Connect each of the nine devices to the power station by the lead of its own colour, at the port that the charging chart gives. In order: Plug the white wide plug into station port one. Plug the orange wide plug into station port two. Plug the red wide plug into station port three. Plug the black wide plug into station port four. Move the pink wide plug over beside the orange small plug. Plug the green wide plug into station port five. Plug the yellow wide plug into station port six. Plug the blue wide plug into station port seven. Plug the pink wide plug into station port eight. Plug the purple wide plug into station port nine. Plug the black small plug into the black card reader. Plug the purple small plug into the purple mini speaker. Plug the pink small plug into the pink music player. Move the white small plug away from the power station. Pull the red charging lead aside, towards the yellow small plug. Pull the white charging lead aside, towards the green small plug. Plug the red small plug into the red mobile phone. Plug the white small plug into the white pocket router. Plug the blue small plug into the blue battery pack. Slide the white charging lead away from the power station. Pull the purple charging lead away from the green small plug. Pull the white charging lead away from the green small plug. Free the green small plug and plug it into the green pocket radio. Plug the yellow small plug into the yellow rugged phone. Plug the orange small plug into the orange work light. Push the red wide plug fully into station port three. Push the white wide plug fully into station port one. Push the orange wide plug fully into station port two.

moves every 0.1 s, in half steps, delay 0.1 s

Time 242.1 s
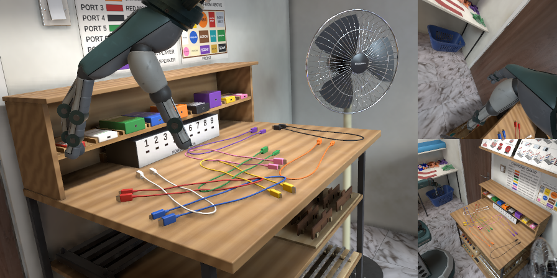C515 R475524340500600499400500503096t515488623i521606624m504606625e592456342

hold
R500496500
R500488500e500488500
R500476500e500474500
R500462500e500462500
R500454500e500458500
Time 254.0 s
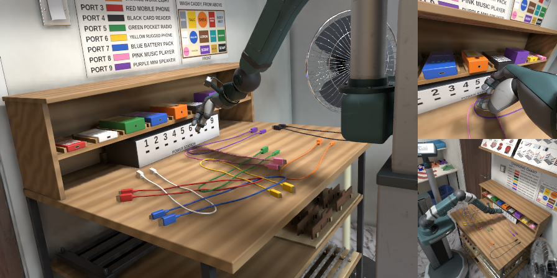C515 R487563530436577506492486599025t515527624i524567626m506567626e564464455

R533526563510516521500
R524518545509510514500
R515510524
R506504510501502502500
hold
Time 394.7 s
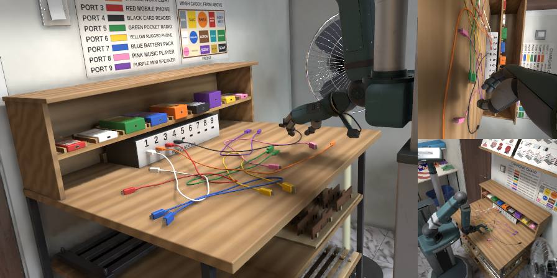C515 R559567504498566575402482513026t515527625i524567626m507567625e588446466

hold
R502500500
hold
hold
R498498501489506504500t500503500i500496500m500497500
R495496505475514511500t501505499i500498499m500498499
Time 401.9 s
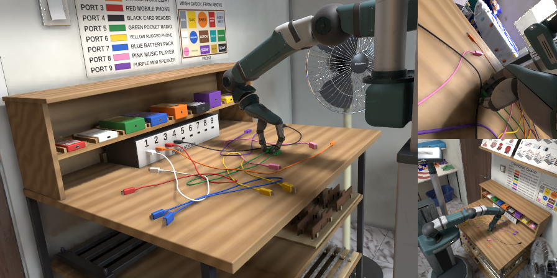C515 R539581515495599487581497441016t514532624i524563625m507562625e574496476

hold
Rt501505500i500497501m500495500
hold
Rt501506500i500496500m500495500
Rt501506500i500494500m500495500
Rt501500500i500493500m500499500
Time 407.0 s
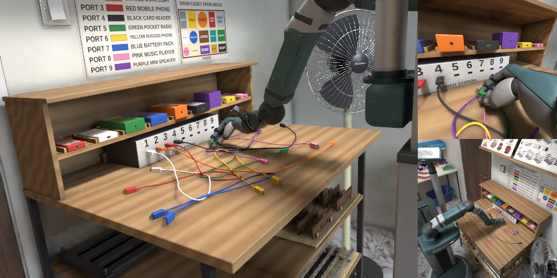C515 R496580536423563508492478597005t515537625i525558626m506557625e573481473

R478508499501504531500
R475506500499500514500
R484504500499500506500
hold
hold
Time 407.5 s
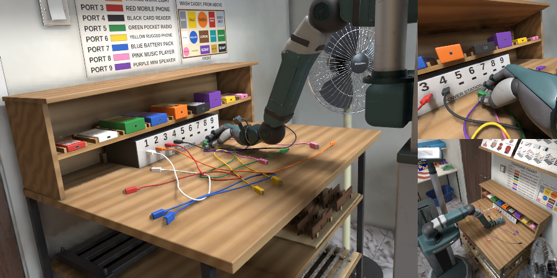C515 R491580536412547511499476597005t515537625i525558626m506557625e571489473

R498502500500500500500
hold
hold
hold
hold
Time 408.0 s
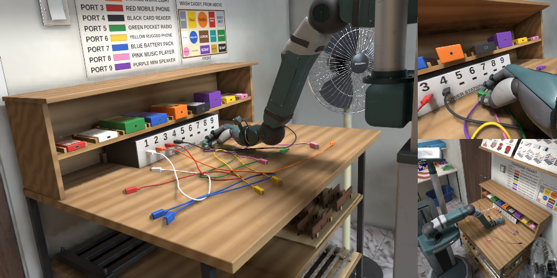C515 R491580536412547511499476597005t515537625i525558626m506557626e571489473

Rt501509497i499496499m500495498
Rt500501498i499502499m500502499
Rt500492500i499508500m500509500
Rt499490500i500509500m500510500
Rt500489500i500508500m500510500
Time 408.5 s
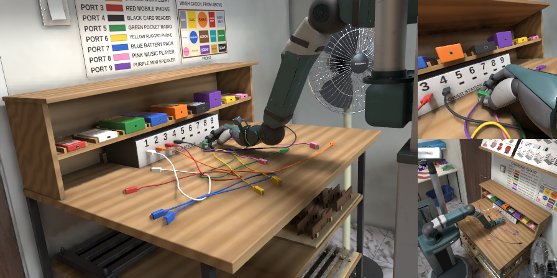C515 R491581536412547510499476597013t515534624i524562625m506561625e571489473

Rt500494500i500504500m500504500
Rt499496500i500501500
hold
R502494499t499498500
R504482499t499498500
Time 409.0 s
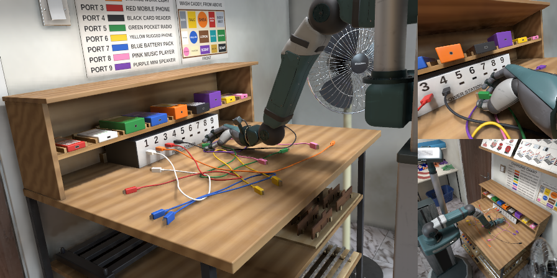C515 R491580536412547510499476597027t515526624i524567625m506567625e571489473

R523470499501502496500
R548464497502504492500t500501500
R561468496502504492500
R556476497504504493500
R538486497501502494500
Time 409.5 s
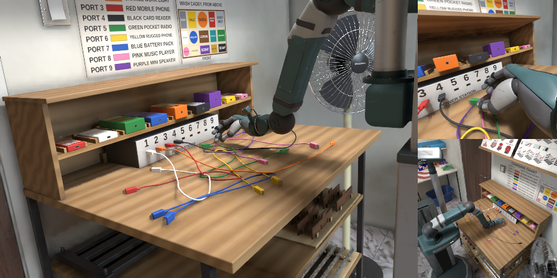C515 R502573535415551514500475597026t515526624i524567625m506567625e575476474

R516494500
R504498501
hold
hold
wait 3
R489504502
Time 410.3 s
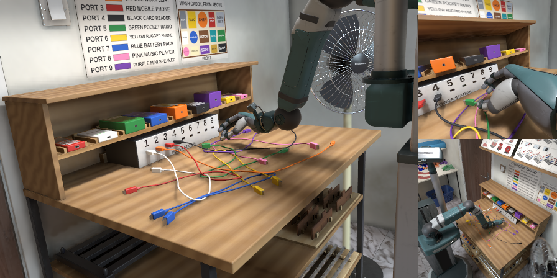C515 R505572535416553514500475597026t515526624i524567625m506567625e576475474

R474510504502498500500
R459518507502496500500
R451524507500496500500
R455524506500496500500
R468524505
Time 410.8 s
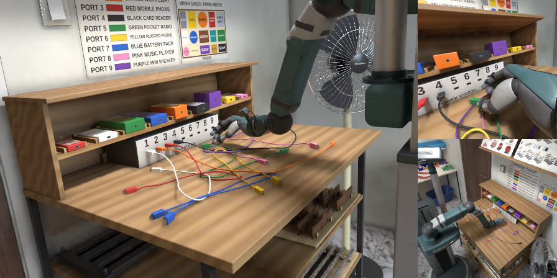C515 R497576536416552512498474597026t515526624i524567625m506567625e574481474

R481518504500498500500
R489514502
R496506501
hold
hold
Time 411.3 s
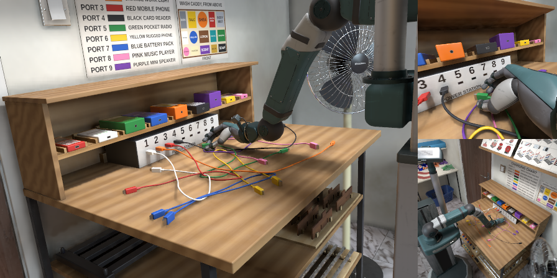C515 R491580537415552511496474596026t515526624i524567625m506567625e572487473

Rt500504500i500495500m500495500
hold
Rt500504500i500494500m500495500
Rt500504500i500494500m500495500
Ri500494500m500495500
Rt500504500i500494500m500495500
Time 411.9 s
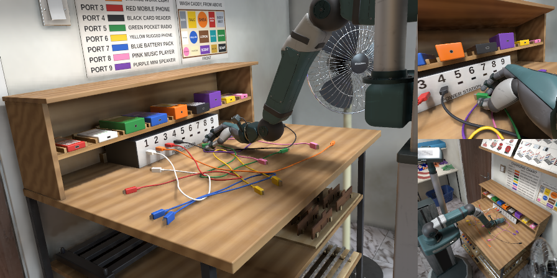C515 R492580537415552511496474596014t515531624i524560626m506561625e572487473

Rt500504500i500494500m500495500
Rt500504500i500494500m500495500
Rt500499500i499499499m500495500
Rt500501500i499498499m500497500
Rt501509497i498494498m500497498
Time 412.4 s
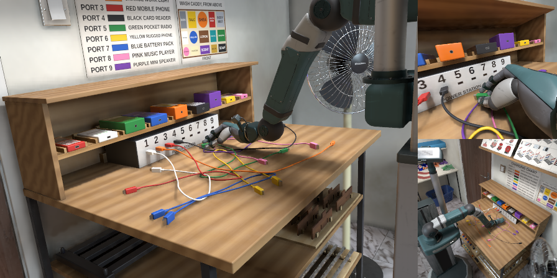C515 R492580537415552511496474596008t515532625i524555626m506554626e572487473

Rt501517495i498491497m500496497
Rt502521493i498489496m499493496
Rm499493496
R500484500i497489496m499492496
R500456500
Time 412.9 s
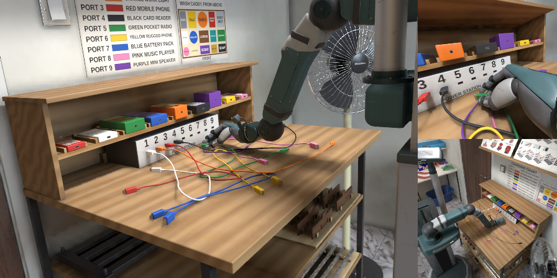C515 R492580537415552511496474597004t515535624i525554626m506554625e572486473

R500450500
R500470500
hold
hold
hold
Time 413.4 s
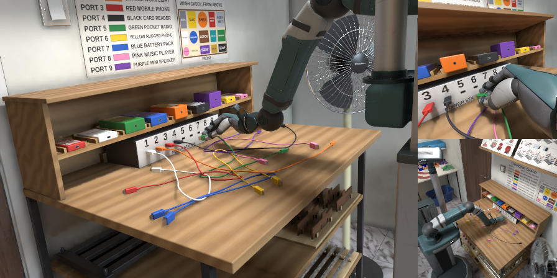C515 R492572537416552511496474597004t515535624i524554626m506554625e573480472

hold
hold
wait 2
R493504496500498500500
R485510492
R474516488500496500500
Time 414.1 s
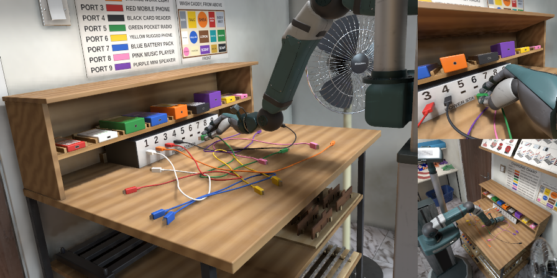C515 R490573537415552510496474596004t515535624i524554626m506554625e572482472

R469522484500494500500
R475524486
R484524490
R491518496500498500500
R497514497t502514495i499492497m500494497
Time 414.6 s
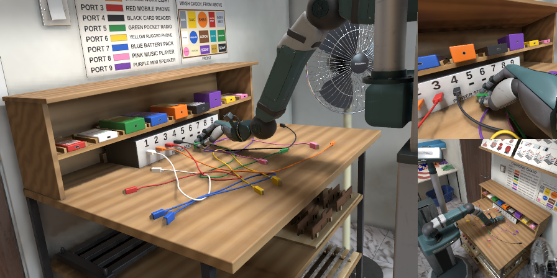C515 R484579534415552507492474596004t515535624i524554626m506554625e569488471

R498506500t501505499i500497499m500498499
Rt500499500i500501500m500501500
Rt500497500i500503500m500503500
Rt500495500i500505500m500505500
Rt500494500i500512500m500509500
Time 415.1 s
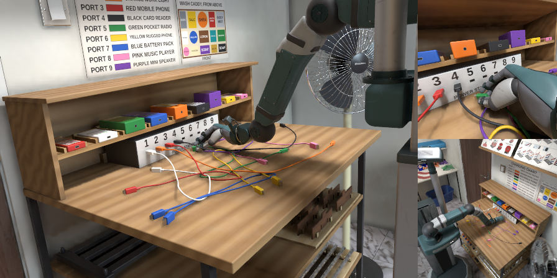C515 R484580534415553507492474596009t515532625i524556626m507556625e569489471

Rt500497499i499508499m500507500
Ri499504499
Rm500501500
R502502499t500502500i500499500
R502504499t500504501i500496500m500495500
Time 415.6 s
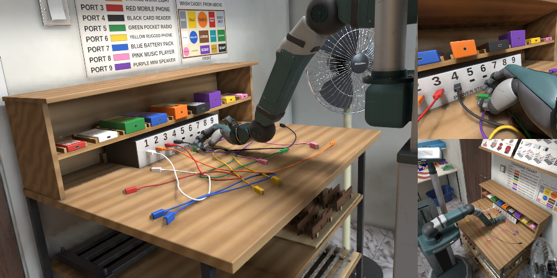C515 R484580534415553507492474596020t515528624i523564625m507564625e569489471

Ri500496500
Rt499504500i500495500m500495500
Rt499505500i500495500m500495500
Rt499505500i500495500m500495500
Ri500495500m500495500
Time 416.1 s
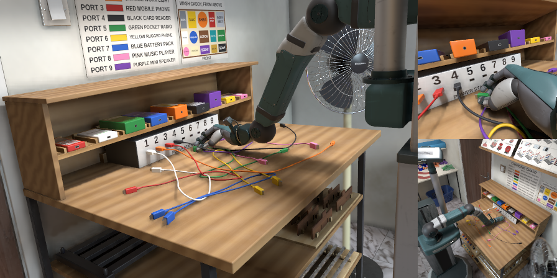C515 R484581534415553507492474596008t516534624i524558625m507557625e569489471

Rt500499500i500499500m500494500
Rt500507498i499497499m499496498
Rt501514495i499494497m499494496
Rt502520492i498491496m499492494
R500498498t501518493m499491495
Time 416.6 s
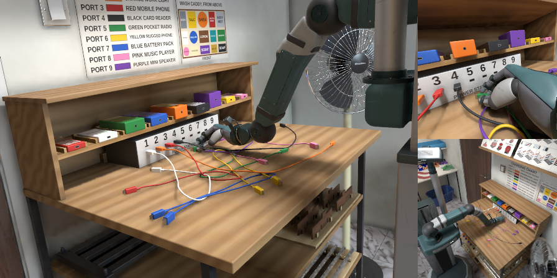C515 R484580534415552507492474596003t516537624i524554625m507556625e569489471

R502472500m499490495
R502448500t500513496i499494498m499491496
R500454500t500511497i499495499
Rt499510497i499496499m499492497
hold
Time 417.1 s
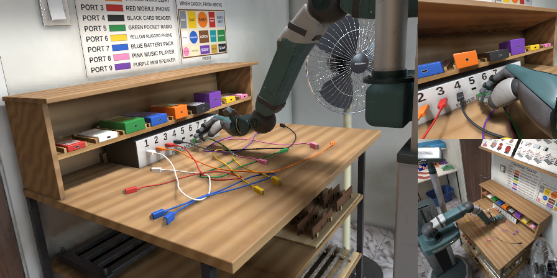C515 R485573533415553507492474596002t516537624i523553625m506555625e570483470

Rt499511496m500493497
R500498500
R506498508500502500500
R517500523500504500500
R534500541500508500500
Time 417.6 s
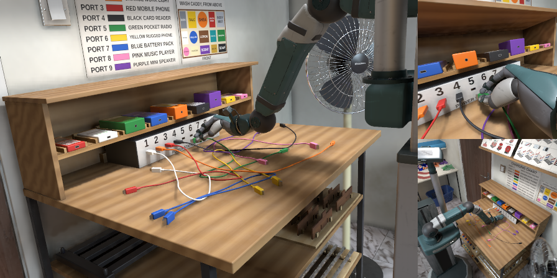C515 R485573535415553508493474596002t516537624i523553625m507555625e570483470

R549500561500512500500
R558500575500514500500
R563500581500516500500
R565500581500516500500
R565500581500516500500t498512496i500497499m499494497
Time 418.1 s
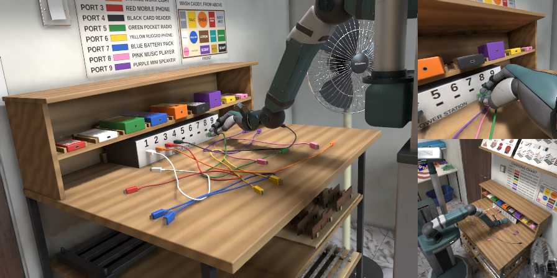C515 R500573554417553519505474596002t516537624i523553625m507554625e578484478

R565502581500516500500
R565500583500516500500
R563500581500514500500
R562500576502514500500
R549500555502510499500
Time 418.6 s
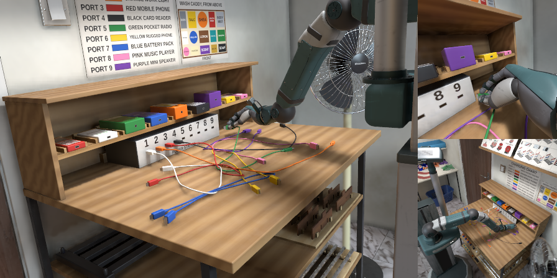C515 R516574575420552529518474595002t516537624i524553625m506554625e586489486

R519498515500504498500
R488500471500496500500
R463500438500492500500
R451500421500488500500
R444500413500486500500t497512496i499498499
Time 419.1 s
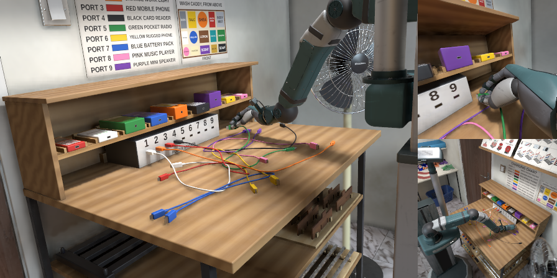C515 R513574567419553526514474596002t516537624i524553625m506555625e584486483

R442500413500486500500i499497499
R442500413500486500500i499498499
R442500413500484500500t497511496
R442498413500484500500
R442498413498486501500
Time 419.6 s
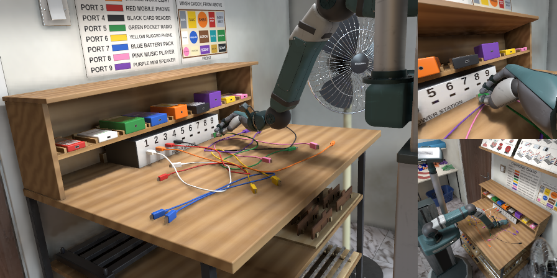C515 R498573545416553515501474596002t515537624i523553625m506555625e576481476

R447500418495486503500
R456500434486492507500
R471498456470502514500
R485496478457510519500
R494496490447518523500
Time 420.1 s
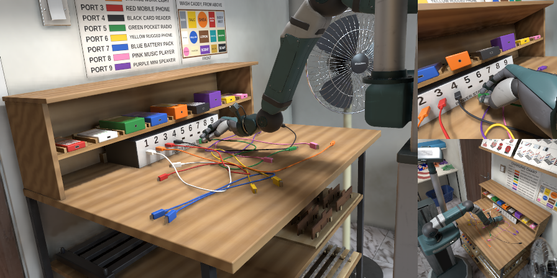C515 R489573530411546503500493600002t515537624i523553624m506555626e571478470

R497498495443522524500
R499498498444524522500
R500498498444526522500t498513495i499497499m500492496
R500496498444528522500t498515494i499496498
R499494498444530520500t499516493i499495498m500490495
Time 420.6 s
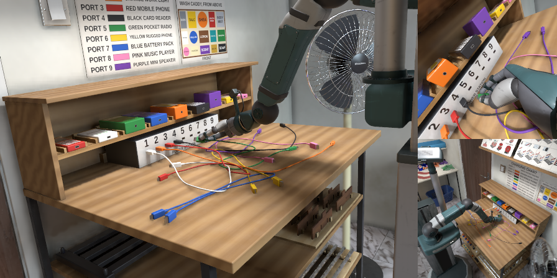C515 R488572529405530504516540590002t515538624i523553625m506556626e571475468

R499496496446532518500m499490495
R499494496446534518500
R499494496449534517500t498516494
R492496500454532514500
R484502507465526510500
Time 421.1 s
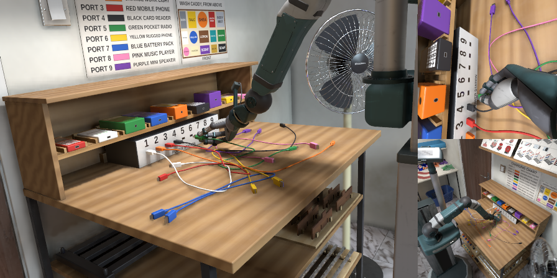C515 R487570529404519523528582551001t515538623i523552624m506556626e571469466

R478508513478518505500
R478512515489508502500t498510497i500499500m500491496
R483508512m500492496
R492504506
Rt498511496
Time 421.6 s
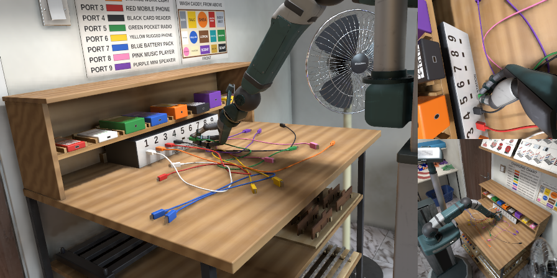C515 R483572532406519528529587539002t515538624i524553624m507556626e569473466

hold
hold
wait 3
R489498512
R481498520499500498500
R486500517
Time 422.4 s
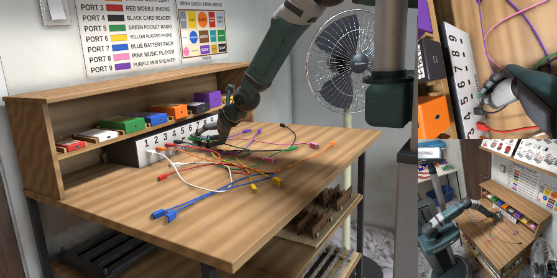C515 R482572533406519528529587539001t515538624i524553625m507556626e569474466

R494498507
hold
hold
R498502501
R496502501
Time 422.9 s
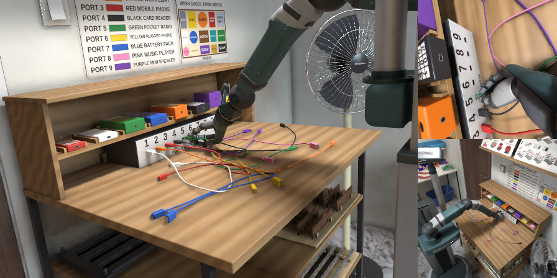C515 R480572535406520528530587539001t515538624i524553625m507556626e569477467

R496504501
R496502501
R495500503
R495498505
Rt499510496m499491496
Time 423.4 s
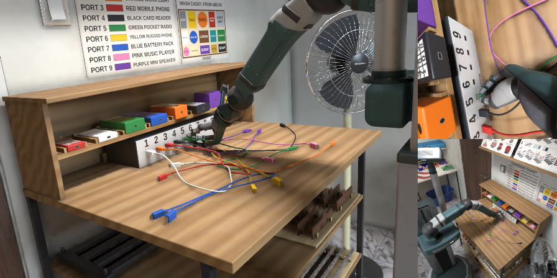C515 R478573536406520528530587539001t514538624i524553625m507556626e568478467

Rt500512496i499498499m499490496
Rt500514495i499497499m499489495
Rt501516494i499496498m499488494
Rt501519493i499495498m499487494
R495500503495506505500t501521491i498494497m500486492
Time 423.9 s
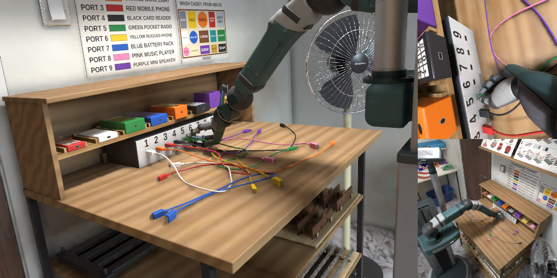C515 R478573536406520528530587539001t514538624i523552624m505556626e568478467

R493500503492508506500t501522491
R493498503500498498500i498494497m499485492
R492496506510488492500m497487495
R488498507507492496500m498485493
R486500507500500502500
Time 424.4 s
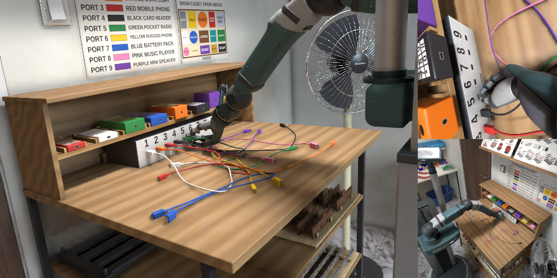C515 R478573537406521527531586540000t515540623i522552624m504556626e568479467

R484498507
R482496506i499494498m499487493
R484496507
R490498508
Rt500520491m499484492
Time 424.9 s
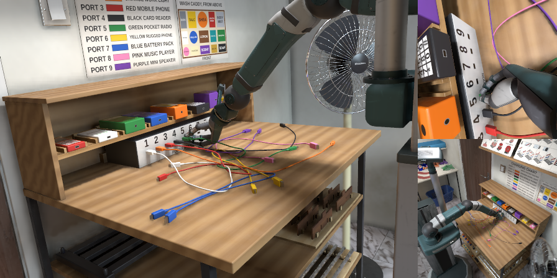C515 R476573537406521528530587539000t515540623i523552624m506557626e568480467

R491498504
R491498504500500502500m499486493
hold
hold
R498498500t499519492i498495498m497488494
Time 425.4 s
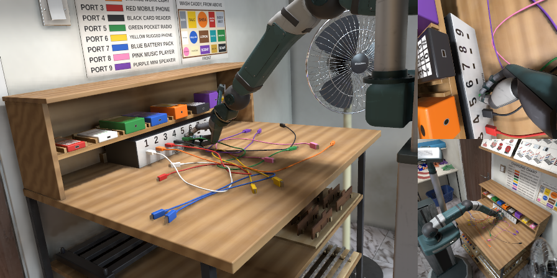C515 R476573537406520528530587538000t516539624i523552624m509556625e568480467

R505498495
R505498495t499517493i499496498
R505500495500500500500m498488494
Rt499516494
Rt499515494i499496499m498487494
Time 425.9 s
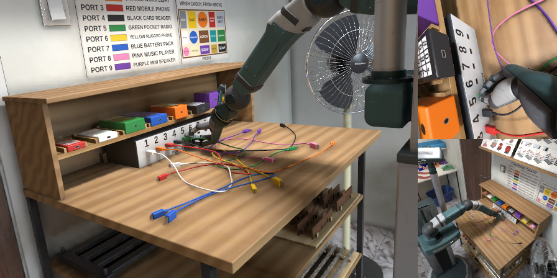C515 R477573537406520528530587539000t516539623i524552624m507557626e568480467

R505500497i499497499m498486493
R500500500
R495500503t499511496i499498499m500489495
R498500501t500504499i500499500m500497499
R500498498t500499500i500502500m501502500
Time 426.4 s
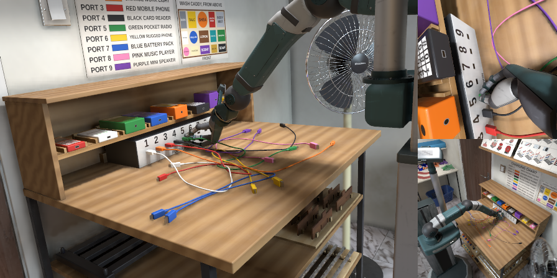C515 R477573537406520528530587539000t515539624i523552624m506556626e568480467

Rt500497500i500504500m500504500
Rt500495500i501507500m500506500
Rt500490500i501511501m500508499
Rt500493500i500510501m500506499
Ri500506501m500502499
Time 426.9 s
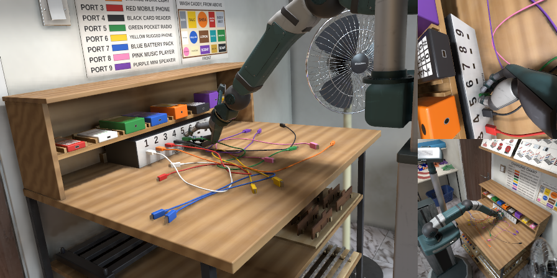C515 R477573537406520528530587539016t516532624i524561625m506564626e568480467

R502500500
R509498498
R518496494
R529494490500502500500
R540488489
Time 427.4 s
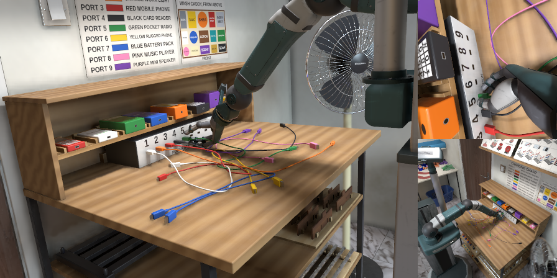C515 R478572537406520528530587539020t516529624i524565625m506565625e568478467

R545478490500504500500
R545470492
R538470495500504500500
R528476496
R515488499
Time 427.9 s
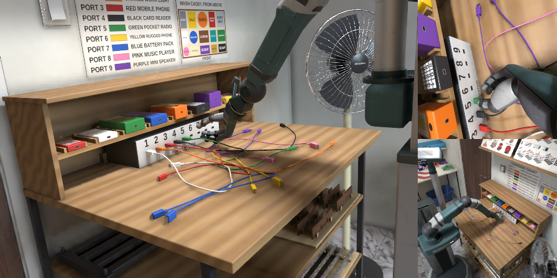C515 R489567534407520531531587538020t516529624i524565625m506565625e572467466

R504496499
hold
hold
hold
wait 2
R511492488504490491500
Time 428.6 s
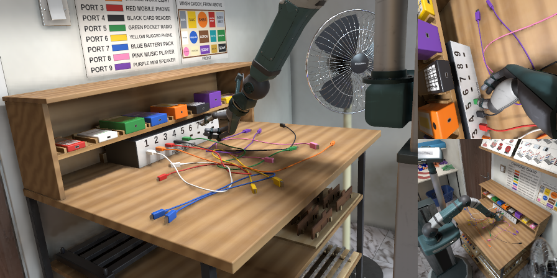C515 R491565534407520531531587538020t516529624i524565625m506565625e573464466

R525482473509480479500
R539470456516468469500
R548462445520458459500
R551458440519450455500
R551458438518448457500
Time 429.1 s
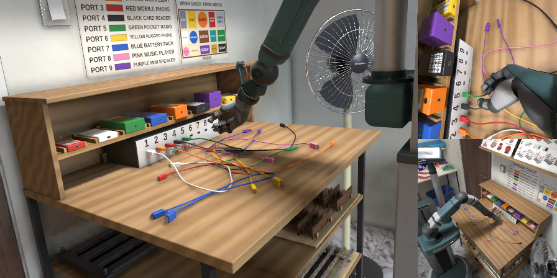C515 R501559522410544508539570559020t516529624i524565625m506565625e580450461

R549460438516446459500
R547460439514444458500
R547460439513442460500
R548460437511442463500
R546462437511442463500
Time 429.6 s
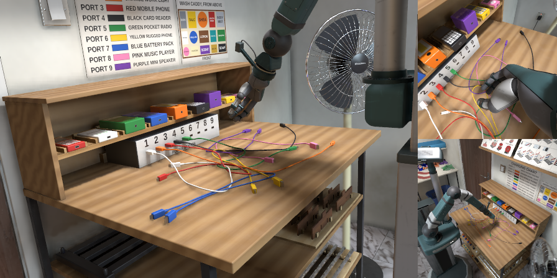C515 R515549506436573477524548584020t516529624i524565625m506565625e590434452

R545462439508440465500
R545464441508438467500
R545464439505436468500
R545464439503436470500
R542466442502438472500
